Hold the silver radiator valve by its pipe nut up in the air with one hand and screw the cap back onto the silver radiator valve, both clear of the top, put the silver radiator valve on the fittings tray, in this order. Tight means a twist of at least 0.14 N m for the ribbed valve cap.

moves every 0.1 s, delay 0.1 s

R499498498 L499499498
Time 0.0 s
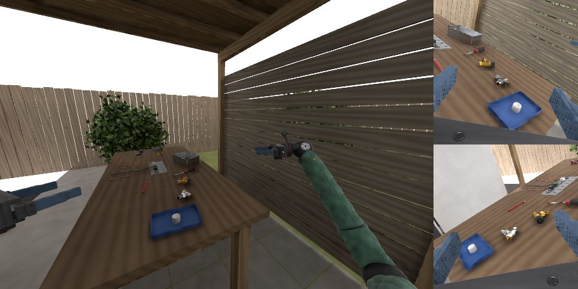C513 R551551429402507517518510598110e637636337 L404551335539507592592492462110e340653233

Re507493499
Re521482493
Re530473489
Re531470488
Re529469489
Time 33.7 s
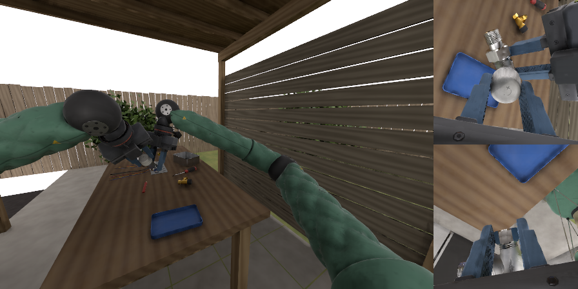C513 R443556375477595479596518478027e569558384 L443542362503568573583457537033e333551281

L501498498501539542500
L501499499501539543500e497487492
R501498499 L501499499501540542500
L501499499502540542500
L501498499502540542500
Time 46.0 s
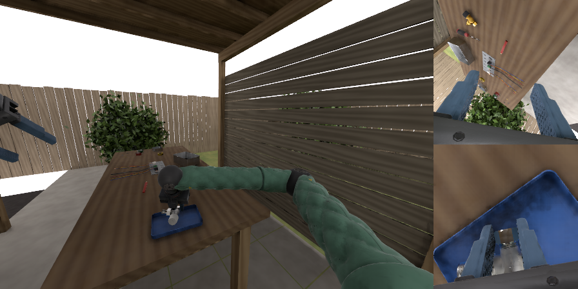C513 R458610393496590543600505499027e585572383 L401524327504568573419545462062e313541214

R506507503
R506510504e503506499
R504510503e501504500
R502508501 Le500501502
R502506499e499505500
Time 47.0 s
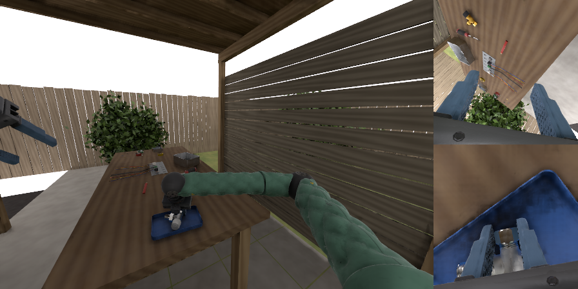C513 R460617395496590543600505499027e587576382 L401526327504568573419545462062e312541213

hold
R501499499500500500516
hold
hold
hold
hold
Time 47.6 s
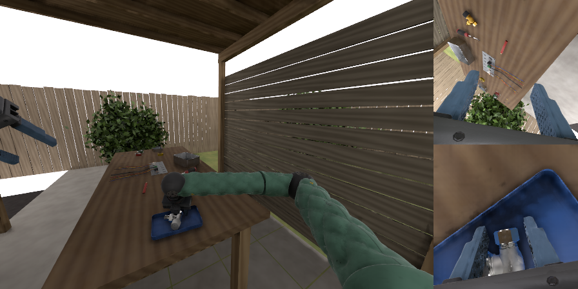C513 R460617394496590543600504499043e587576383 L401526327504568573419545462062e312541213

hold
R501494499
R501485497
R502472494
R502460492
R502453490
R502450488e493475501
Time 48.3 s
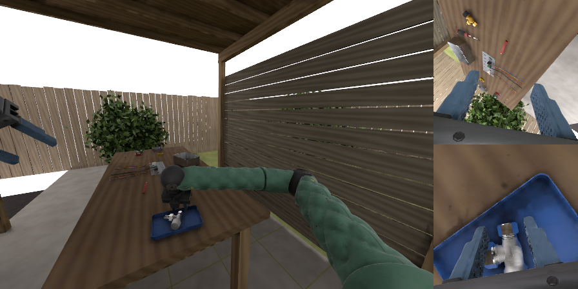C513 R460608392496590543600505499043e587571383 L401526327504568573419545462062e312541213

R502453488e495476501
R502458490e497467499
R502467491e499466498
R503474493e499476498
R502482495e497489499
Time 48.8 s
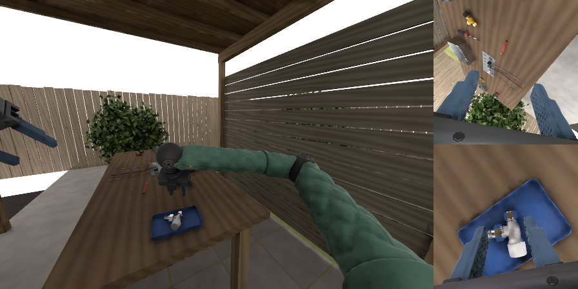C513 R461586387496590544600505500043e586556382 L401526327504568573419545462062e312541213

hold
hold
hold
hold
hold
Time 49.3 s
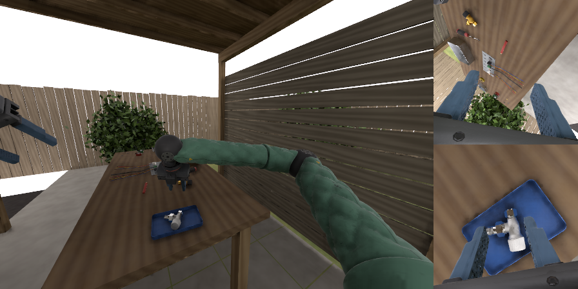C513 R461582386496590543600504499043e586552382 L401525327504568573419545462062e312541214

hold
hold
hold
hold
hold
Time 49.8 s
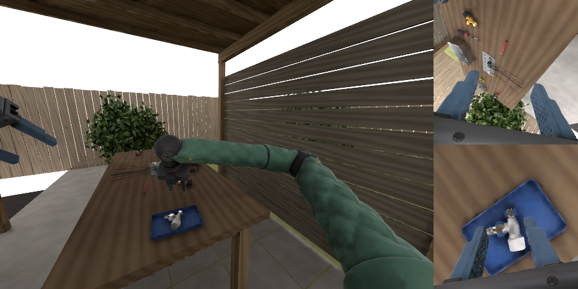C513 R461582386496590543600504499043e586552382 L401525327504568573419545462062e312541214

hold
hold
hold
hold
hold
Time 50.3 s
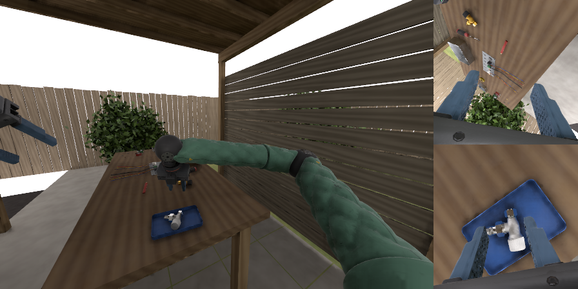C513 R461582386496590543600504499043e586552382 L401525327504568573419545462062e312541214

done
